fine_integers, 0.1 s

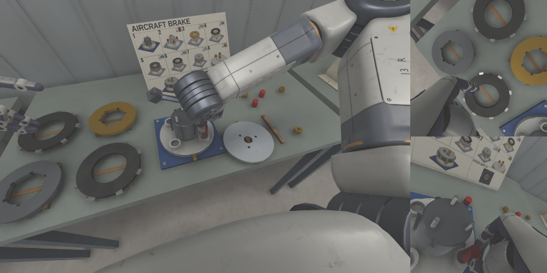R 437 -117 102, 0 0 -100, 86 -51 0, 10, tips 15 30 124, 16 63 125, 6 45 62, -10 42 56, -22 41 51. L 467 253 252, -1 -77 -64, 0 -64 77, 96, tips 15 12 123, 24 -105 124, 6 -106 125, -10 -40 66, -22 -39 60. Base. Head -17 53. Camera 121 -21 478, 58 -18 -80, -30 -95 0
43669,-11742,10247,27247,15607,-46,952,1495,2952,12388,1575,6301,12548,629,4507,6241,-1046,4212,5607,-2174,4140,5097,46667,25322,25187,22701,-66,-66,9600,1513,1227,12300,2389,-10542,12433,598,-10618,12530,-1017,-3994,6642,-2169,-3871,5976,0,0,0,-3034,9202

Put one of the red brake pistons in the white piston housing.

43678,-11734,9295,27271,15648,-20,0,2019,6905,10400,2371,2227,10227,625,4458,6309,-1071,4238,5588,-2125,4140,5084,46647,25230,25260,22702,-72,-55,9600,1510,1202,12308,2307,-10566,12423,601,-10620,12530,-1023,-4001,6639,-2108,-3869,6020,2,1,0,-3028,9202
